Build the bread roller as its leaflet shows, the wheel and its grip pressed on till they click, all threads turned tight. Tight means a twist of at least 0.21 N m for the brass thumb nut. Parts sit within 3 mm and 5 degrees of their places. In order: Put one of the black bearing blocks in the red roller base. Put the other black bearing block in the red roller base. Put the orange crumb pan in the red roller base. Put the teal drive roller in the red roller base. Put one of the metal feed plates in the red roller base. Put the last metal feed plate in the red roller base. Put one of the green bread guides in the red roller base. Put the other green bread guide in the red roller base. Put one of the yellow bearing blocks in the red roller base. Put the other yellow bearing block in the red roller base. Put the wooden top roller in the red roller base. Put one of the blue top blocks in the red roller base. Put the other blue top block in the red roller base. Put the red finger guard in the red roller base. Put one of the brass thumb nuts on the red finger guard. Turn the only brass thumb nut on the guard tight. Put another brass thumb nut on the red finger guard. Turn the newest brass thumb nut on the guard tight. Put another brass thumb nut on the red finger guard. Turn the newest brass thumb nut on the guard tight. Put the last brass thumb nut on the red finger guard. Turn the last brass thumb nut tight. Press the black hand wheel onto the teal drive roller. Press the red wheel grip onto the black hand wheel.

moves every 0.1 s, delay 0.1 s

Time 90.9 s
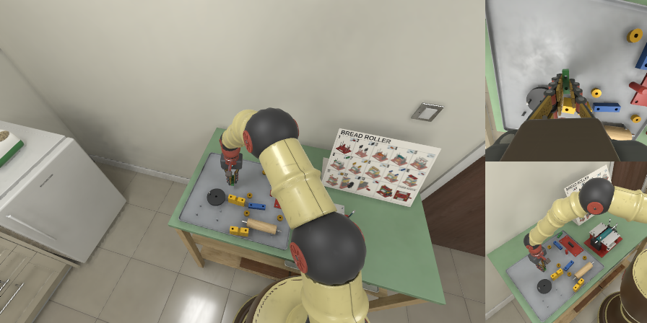C552 R488722398500600501600500492012e513576327

R546478465499503500500
R547478466499503500500
R547480465499503499500
R547480465499503499500
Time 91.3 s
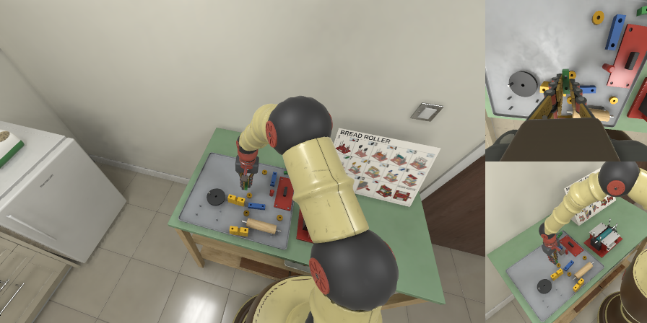C552 R506714384499600501599501487012e523564318

R546480465499503499500
R547479466
R547480465499502499500
R547479465499503499500
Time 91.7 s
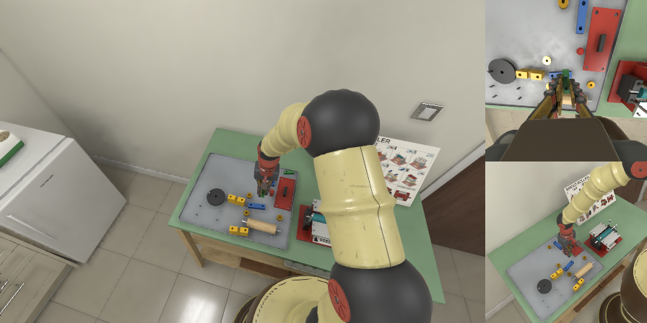C552 R524706371499600501599501484012e533553306

R547479465499503499500
R547480465499503499500
R547480465499503499500
R547480465499503499500
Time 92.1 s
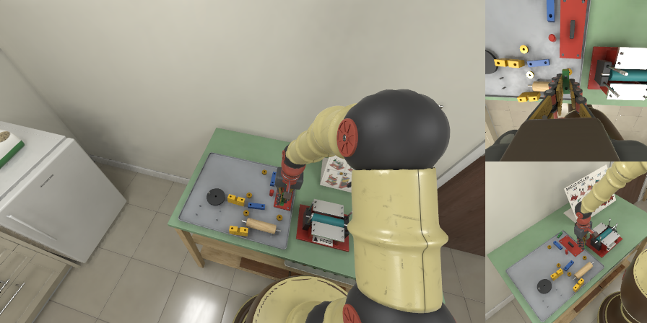C552 R542698357499600501598501480012e542545293

R548479466499503499500
R548480466499503499500
R547480466500503499500
R543483468
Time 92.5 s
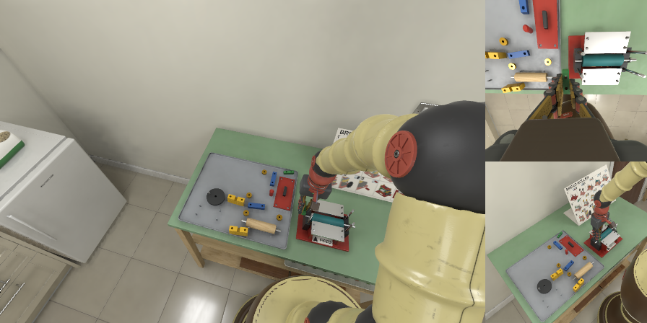C552 R560691343499600501597501476012e548539279

R532496476499502499500
R519510486
R508516495
R502512500
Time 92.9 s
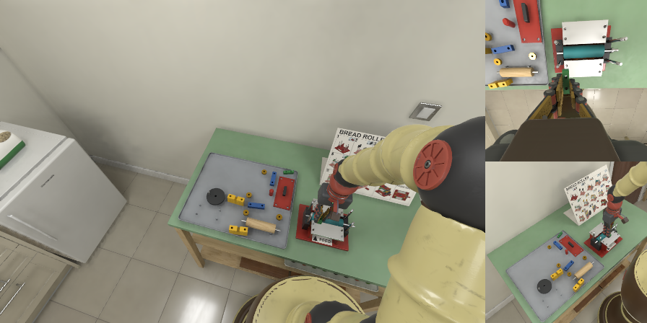C552 R569693337499600500597501474012e550540278

R500505500
hold
hold
hold
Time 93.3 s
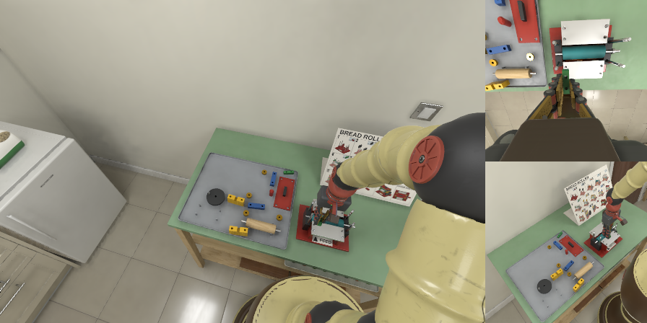C552 R569694337500600500597500474012e551540278

hold
hold
hold
R499500499
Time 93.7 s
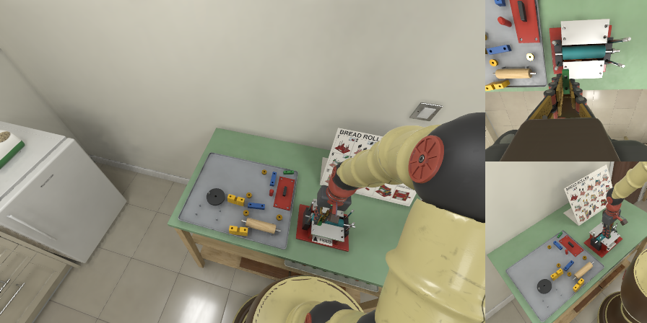C552 R569695337500600500597500474012e551540278

R499500499
hold
hold
hold
R501506499
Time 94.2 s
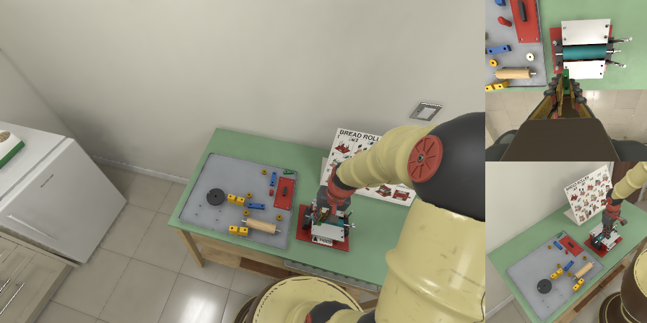C552 R568695337500600500597500474012e551540279

R501515498499500499500
R501526498
R500530499
R500528499
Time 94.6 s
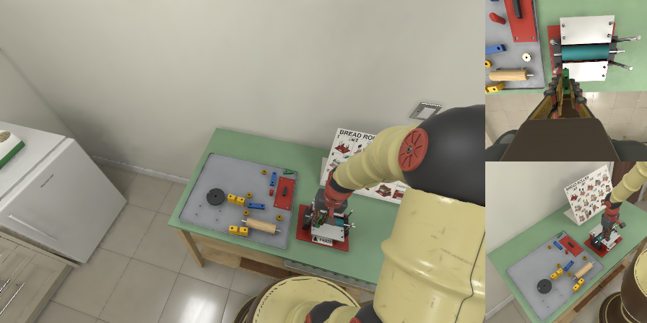C552 R569704337501600498597499474012e553545287

R500520499
R500513498
R500509497
R500507498
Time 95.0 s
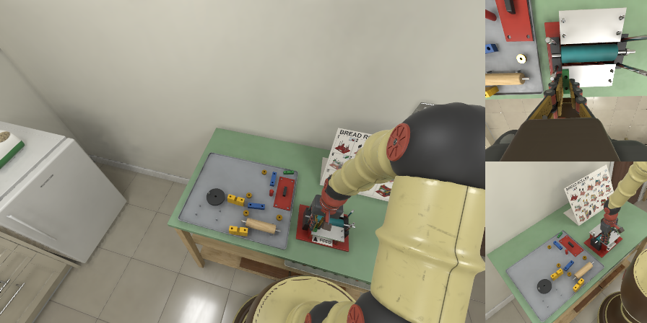C552 R569711337501600499597499474012e554548292

R500507499500500500510
R500507500
R500506500
R500503499
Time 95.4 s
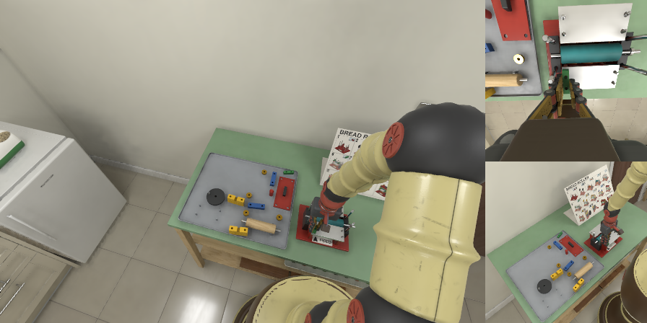C552 R569715337501600499597499474014e555551295

hold
hold
hold
hold
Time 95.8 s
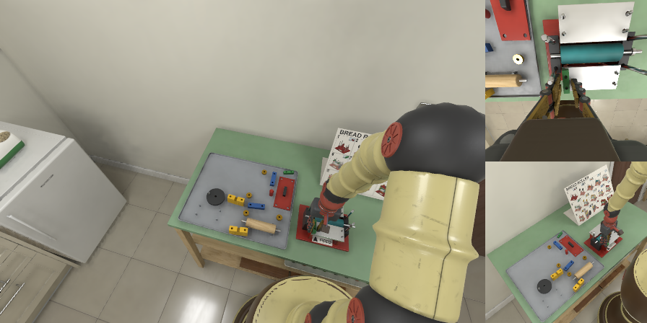C552 R569715337501600499597499474023e555551295

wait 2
R500490499
R500480499
R500465500
R500458502500500500540
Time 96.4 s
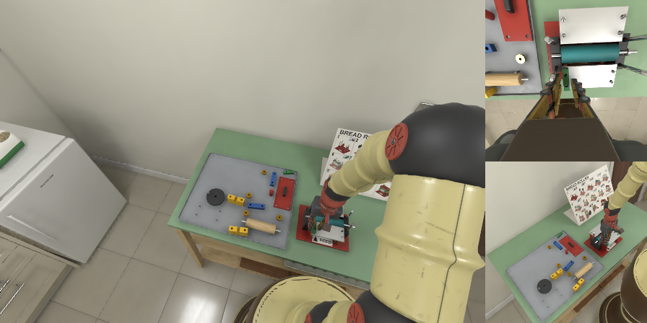C552 R568708336501600499597499474023e553547289

R498463516500499500540
R495478532499497501540
R494496549500496500540
R496505566503495500540
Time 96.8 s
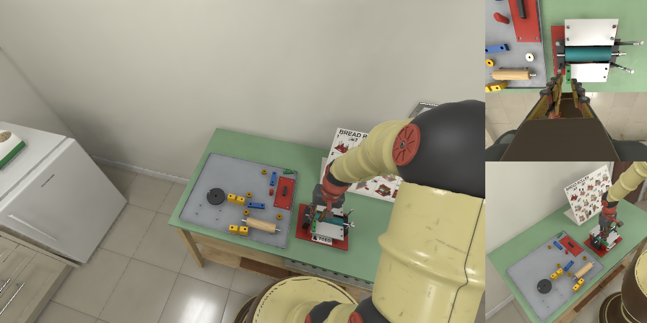C552 R567699347500600496598499478024e552545293

R495513566503495500540
R495518567504496500537
R496520568504496499500
R496519568504496500500
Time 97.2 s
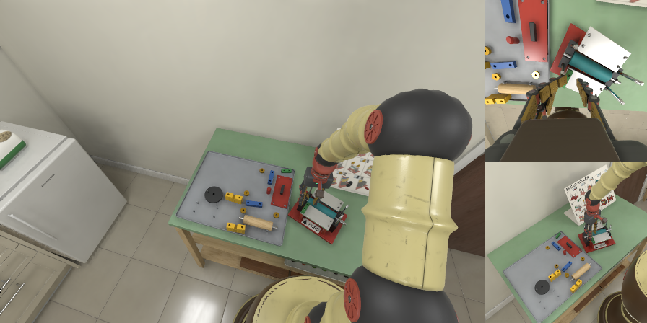C552 R564706368500600496599499485055e552554309

R495516568504495500500
R493514568503495500500
R493515567503495500500
R493515569503495500500
